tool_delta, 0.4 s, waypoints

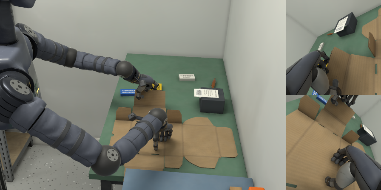R 78 968 1263, 0 100 0, 24 0 97, 46, tips 14 15 124, 21 76 124, 4 75 124, -12 77 122, -27 79 110. L 36 894 1520, 5 98 17, -79 14 -60, 28, tips 16 -18 107, 16 -78 109, 6 -43 73, -10 -40 66, -22 -39 60. Base. Camera 1785, 1 50 86, 100 -2 0

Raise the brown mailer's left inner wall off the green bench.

R501495524502500500485t501511499i500497500m500500500r500500500 L547534468528503510496i501508496m500500502r500500500l500500501 B500500500
